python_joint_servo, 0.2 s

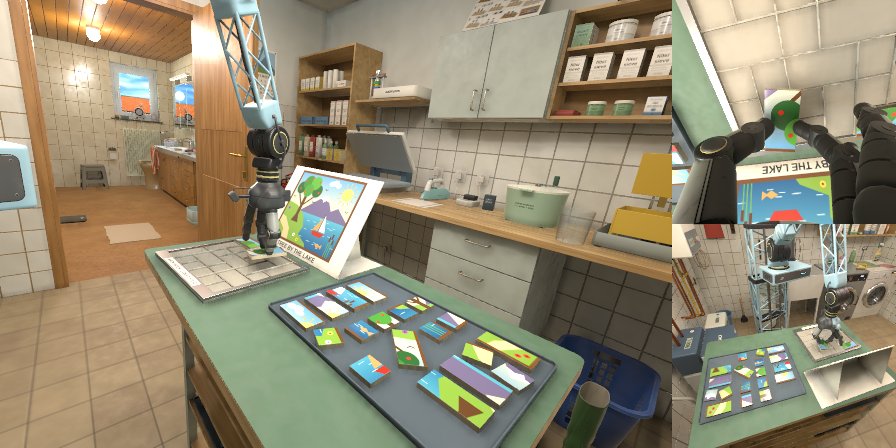R joints 11 44 4 114 -8 22 -62, 646 -81 72, 0 0 -100, 48 88 0, 23, tips 0 -25 176, 30 97 176, 0 22 178, -30 97 176. Torso joints 622. Base. Camera 30 -651 363, 84 48 -26, 51 -86 8
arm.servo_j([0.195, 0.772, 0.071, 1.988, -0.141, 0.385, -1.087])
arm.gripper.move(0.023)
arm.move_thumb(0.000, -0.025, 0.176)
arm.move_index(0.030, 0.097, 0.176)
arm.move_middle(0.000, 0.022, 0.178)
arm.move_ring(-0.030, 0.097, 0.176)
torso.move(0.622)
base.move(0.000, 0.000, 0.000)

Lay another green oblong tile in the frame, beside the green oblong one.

arm.servo_j([0.128, 0.798, 0.091, 1.941, -0.176, 0.410, -1.099])
arm.gripper.move(0.008)
arm.move_thumb(0.000, -0.017, 0.174)
arm.move_index(0.030, 0.096, 0.176)
arm.move_middle(0.000, 0.009, 0.174)
arm.move_ring(-0.030, 0.096, 0.176)
